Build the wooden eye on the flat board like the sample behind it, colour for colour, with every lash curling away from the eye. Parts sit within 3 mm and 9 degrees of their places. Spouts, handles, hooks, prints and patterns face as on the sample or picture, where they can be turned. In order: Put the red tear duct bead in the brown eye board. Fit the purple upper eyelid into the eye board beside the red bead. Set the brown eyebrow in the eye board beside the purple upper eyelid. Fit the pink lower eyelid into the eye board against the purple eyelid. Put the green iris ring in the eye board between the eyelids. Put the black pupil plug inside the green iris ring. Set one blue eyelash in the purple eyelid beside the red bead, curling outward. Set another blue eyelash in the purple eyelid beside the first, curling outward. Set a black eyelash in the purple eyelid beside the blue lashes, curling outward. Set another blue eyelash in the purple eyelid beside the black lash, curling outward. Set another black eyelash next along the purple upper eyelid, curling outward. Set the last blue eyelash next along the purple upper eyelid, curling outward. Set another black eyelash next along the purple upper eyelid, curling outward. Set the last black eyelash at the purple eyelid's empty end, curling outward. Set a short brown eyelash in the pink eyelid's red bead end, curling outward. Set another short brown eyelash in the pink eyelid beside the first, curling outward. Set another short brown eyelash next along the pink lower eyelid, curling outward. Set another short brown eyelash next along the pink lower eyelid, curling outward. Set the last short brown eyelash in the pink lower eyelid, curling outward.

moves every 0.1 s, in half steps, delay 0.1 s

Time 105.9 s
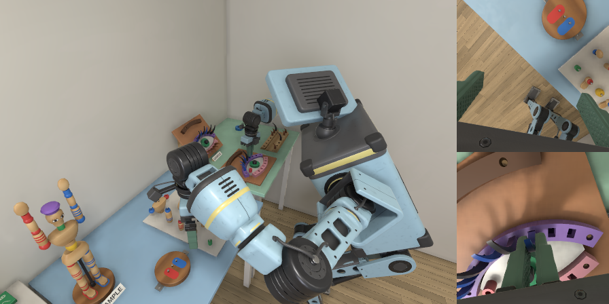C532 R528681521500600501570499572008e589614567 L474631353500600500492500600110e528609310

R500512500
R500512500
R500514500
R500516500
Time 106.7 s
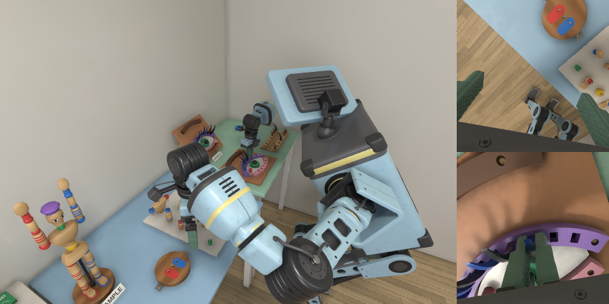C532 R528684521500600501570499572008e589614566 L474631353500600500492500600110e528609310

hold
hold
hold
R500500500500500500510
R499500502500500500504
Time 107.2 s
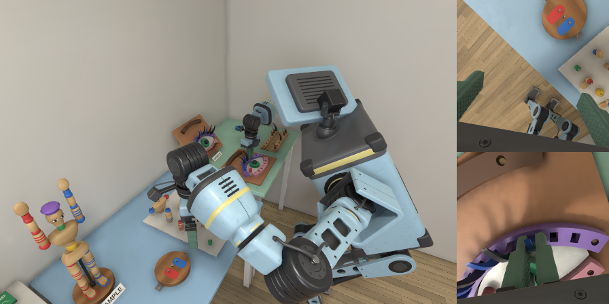C532 R528684521500600501570499572016e589614566 L474631353500600500492500600110e528609310

R499496502
R500470500
R502442501
R506418502
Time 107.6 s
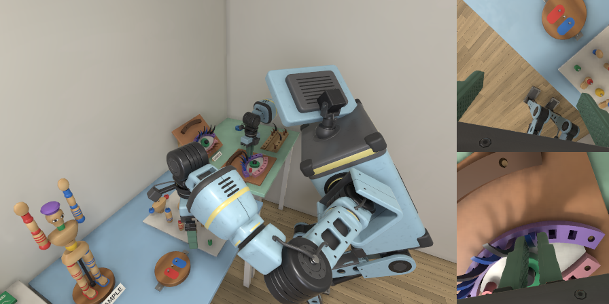C532 R528678521500600501570500572012e590612566 L474631353500600500492500600110e528609310

R511408510498498499500e523472501
R533422534498494499500e551488513
R560450562501492498512e582510525
R577476580500490500500e599534526
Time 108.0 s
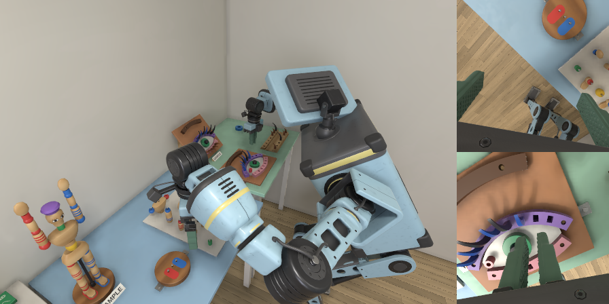C532 R535661529500600500567500574019e601609569 L474631353500600500492500600110e528610310

R584494589500488500500
R589506593501486498500
R590510591501486498500
R588512590503488499500
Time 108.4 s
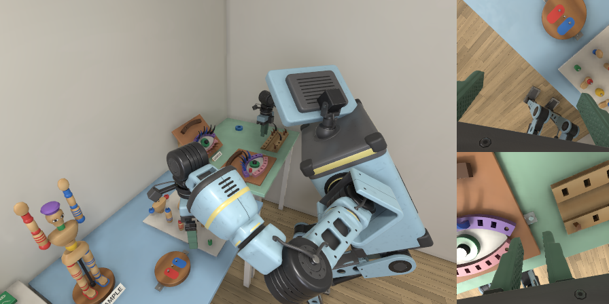C532 R554661548500600500559500581024e627621572 L474631353500600500492500600110e528609310

R590514591503488499500
R589516593501486498500
R586522592501488498500
R578536583501490498500e571544471
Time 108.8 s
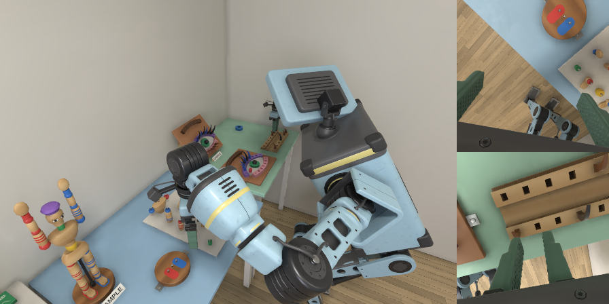C532 R574665568500600500551500586024e647635568 L474631353500600500492500600110e528609310

R568554569501490498500
R544572546
R518584523502498501500
R506576508502498501500
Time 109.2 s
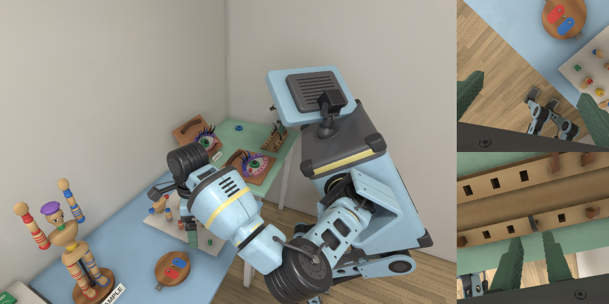C532 R584679579500600500547500588024e657641562 L474631353500600500492500600110e528610310

R502554501
R500528500
hold
hold
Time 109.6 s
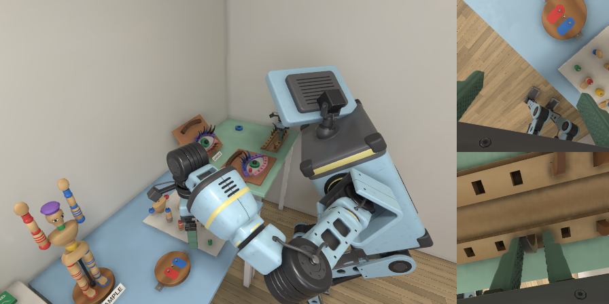C532 R584687579500600500546500589024e659642561 L474631353500600500492500600110e528610310

hold
hold
R499498497500500500476
hold
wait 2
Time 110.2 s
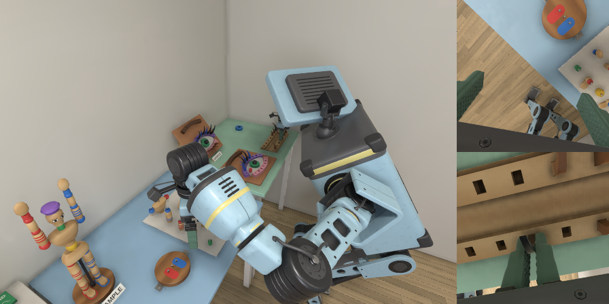C532 R584687578500600500546500589008e658642561 L474631353500600500492500600110e528610310

R500496500
R500476500
R495454496500502500500
R476442477500506500500
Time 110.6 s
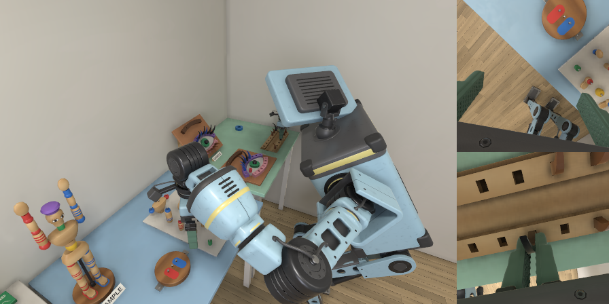C532 R584681578500600500547500588008e658641562 L474631353500600500492500600110e528610310

R454444455500512500500
R435462434501516498500
R425480420500520500500
R420494417499522502500
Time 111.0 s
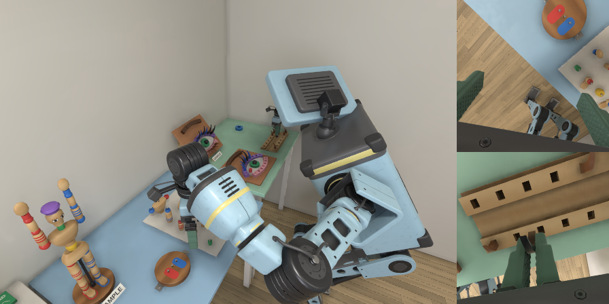C532 R571673565501600501557499582008e645634568 L474631353500600500492500600110e528610310

R418502416497522501500
R417504414497520501500
R417504414499520502500
R417506414499522502500e389446503
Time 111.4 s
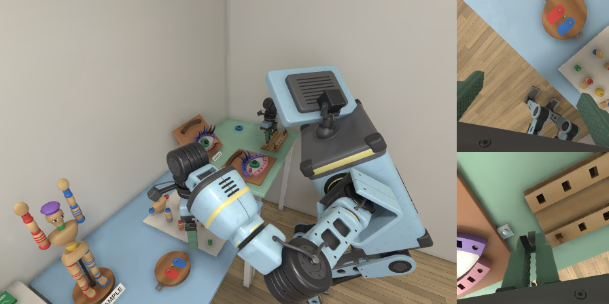C532 R553673546501600501569499572008e625621573 L474631353500600500492500600110e528610310

R418508416497522501500e386456494
R423514422497520501500
R432518431499516502500
R453522451499512502500
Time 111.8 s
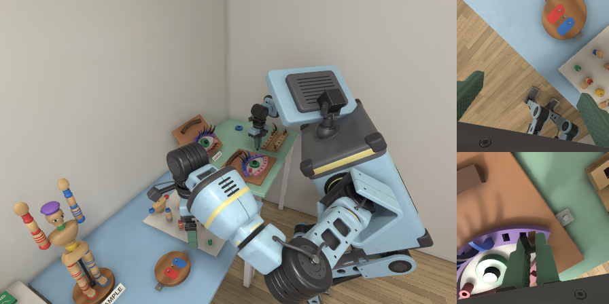C532 R537676529501600501579499561008e601612570 L474631353500600500492500600110e528609310

R471524472499508502500
R487516487
hold
hold
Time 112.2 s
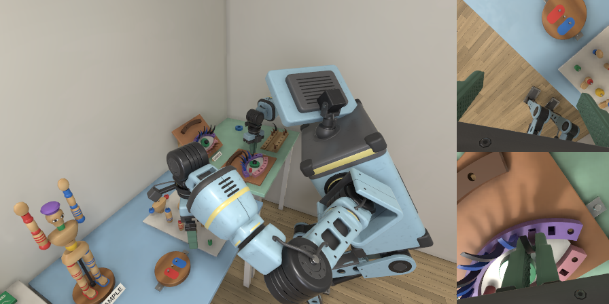C532 R533679525500600500581500558008e595612568 L474631353500600500492500600110e528609310

hold
R500502500
R500506500
R500508500
R500510500
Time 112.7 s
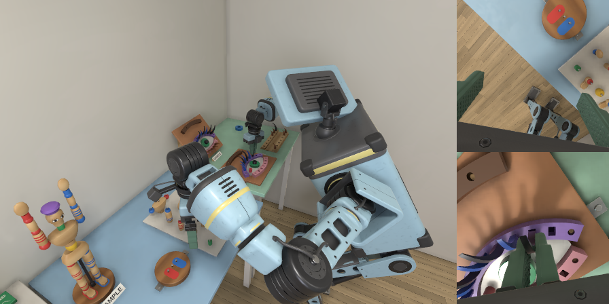C532 R533680525500600500581500558008e595612568 L474631353500600500492500600110e528609310

R500510500
R500510500
R500510500
R500512500
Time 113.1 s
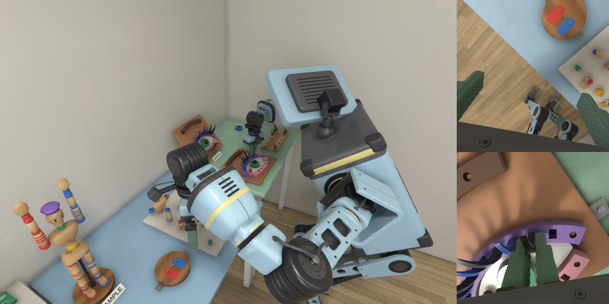C532 R533682525500600500581500558008e595613568 L474631353500600500492500600110e528609310

R500514500
R500516500
R500516500
R500514500
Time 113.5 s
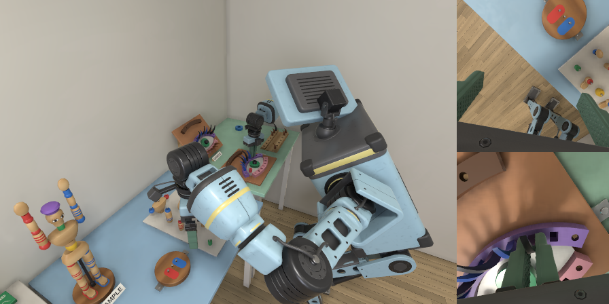C532 R533684525500600500581500558008e595613568 L474631353500600500492500600110e528609310

R500500500
hold
hold
hold
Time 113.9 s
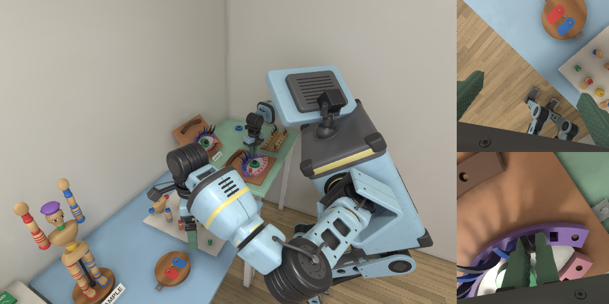C532 R533684525500600500581500558008e595613568 L474631353500600500492500600110e528610310

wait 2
R500500500500500500510
R500500500500500500504
R500488500
R500462500
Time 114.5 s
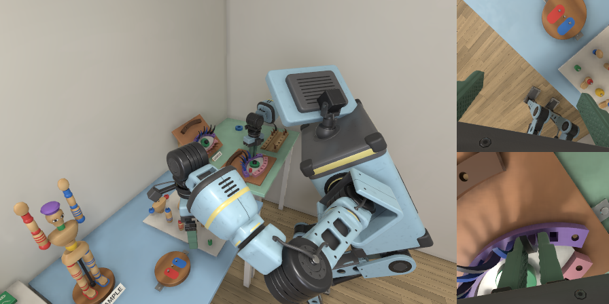C532 R533684525500600500581500558012e595613568 L474631353500600500492500600110e528609310

R501436503
R503418505500498500500
R512416521500496500500
R528434549500492500500e554504514
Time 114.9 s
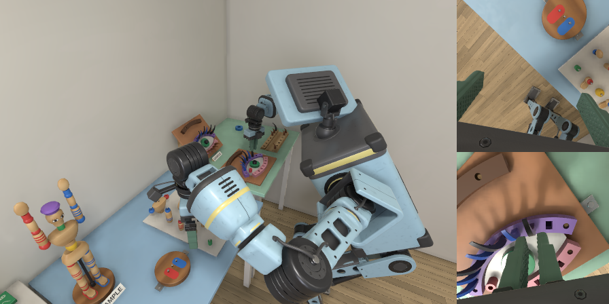C532 R533669526500600500581500559012e599607568 L474631353500600500492500600110e528609310

R544458576501488498512
R555480596501486498500
R556496603500486500500
R558504604500486500500
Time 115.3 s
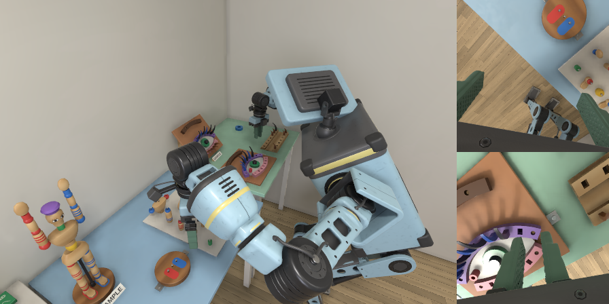C532 R543661544500600500575500566024e617614572 L474631353500600500492500600110e528609310

R560508606501484498500
R560510606501484498500
R560510606503484499500
R560510606503484499500
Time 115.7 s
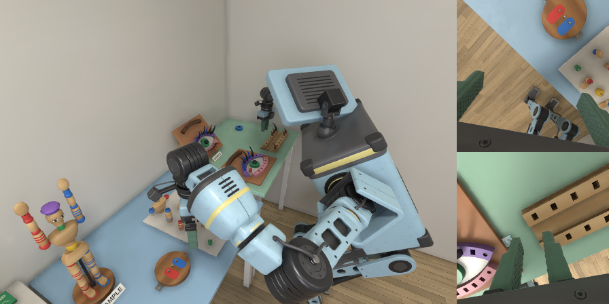C532 R556662567500600500567500574024e633625572 L474631353500600500492500600110e528609309

R558508606501484498500
R558508606501484498500
R558510606502484501500
R558516606502484501500
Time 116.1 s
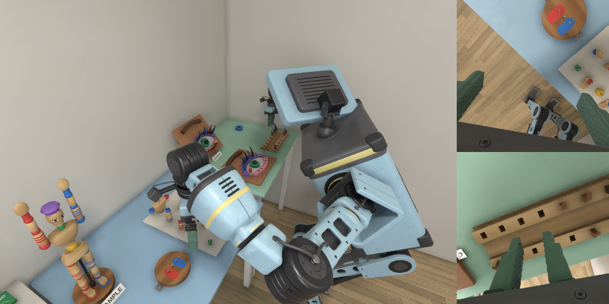C532 R569664590500600499557501582024e641632570 L474631353500600500492500600110e528609309

R555526600503486499500e518506496
R548540590503488499500
R536556569503490499500
R518572540
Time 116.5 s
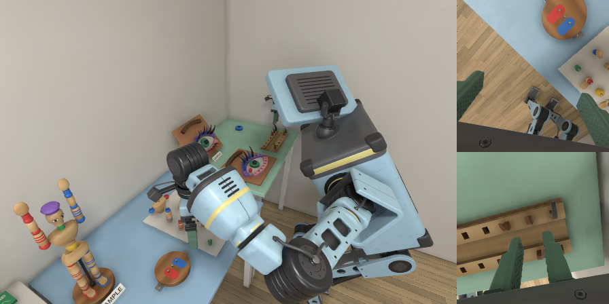C532 R581671610500600499548501588024e644633569 L474631353500600500492500600110e528610310

R507576517
R503562505
R499540502502500501500
R498518499
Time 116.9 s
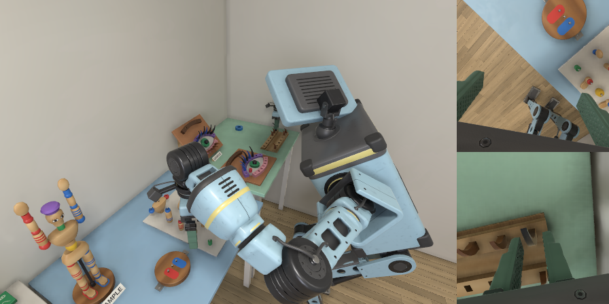C532 R583686613501600500547500588024e645635568 L474631353500600500492500600110e528610310

hold
hold
R499498502
hold
R498496499500498500500
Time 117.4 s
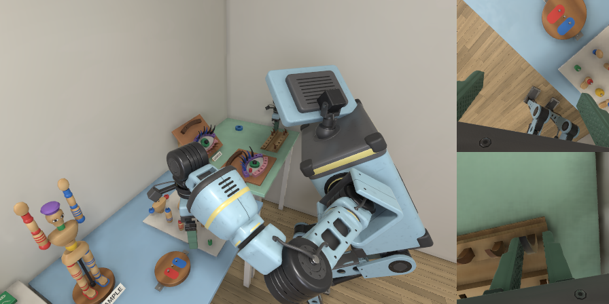C532 R583687614500600500547500588024e645635568 L474631353500600500492500600110e528610310

R498496499500498500476
hold
hold
hold
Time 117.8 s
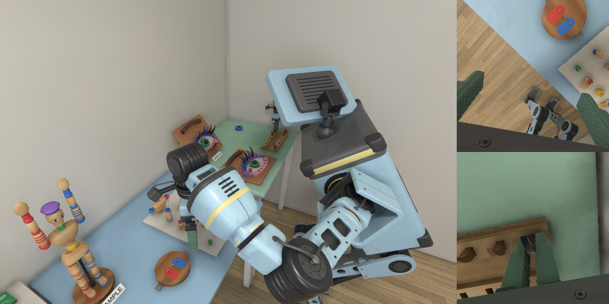C532 R582686613500600500546500589008e645635568 L474631353500600500492500600110e528610310

R500490500
R502466501
R496446492500502500500
R489436475500506500500
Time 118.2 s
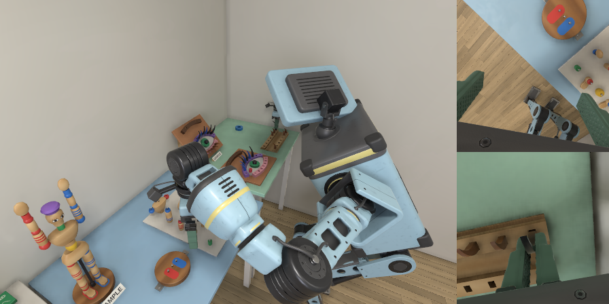C532 R582680613500600500547500588008e645634569 L474631353500600500492500600110e528610310

R475440454500510500500
R461458426500516500500
R451478406498520499500
R447494398498522499500
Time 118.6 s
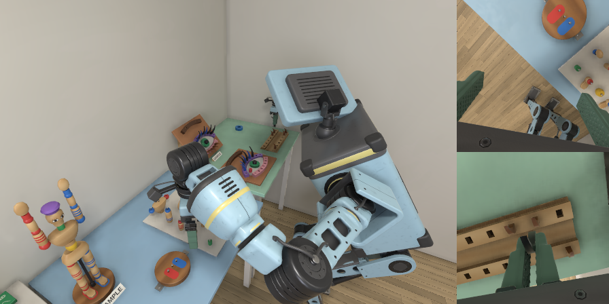C532 R574670598500600501557499582008e644634569 L474631353500600500492500600110e528610310

R446504396498524499500
R445508393498524499500
R445508393499522502500
R444508395499522502500
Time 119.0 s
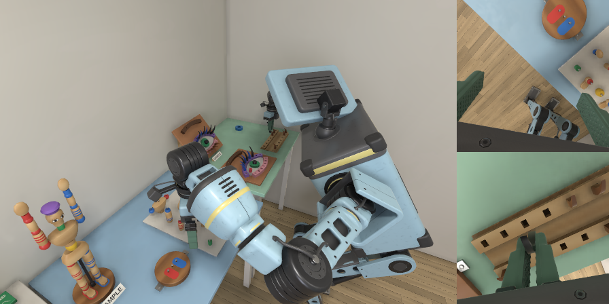C532 R563671575501600501570499571008e638630571 L474631353500600500492500600110e528610310

R444508395497524501500
R445508393497524501500
R445508393497522501500e428458508
R442510394497522501500e415460501
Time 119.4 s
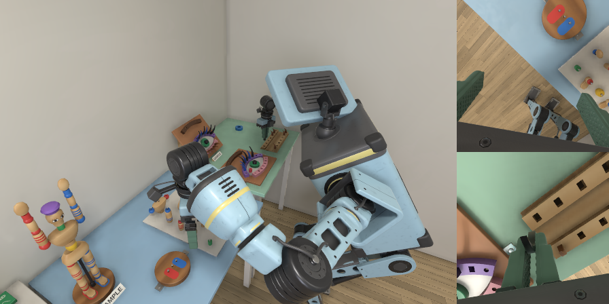C532 R551672552500600501581499558008e625620573 L474631353500600500492500600110e528609310

R445514398497522501500e411460496
R449518405497522501500e411462489
R459522421497518501500e422472487
R473528447498510499500e444488490
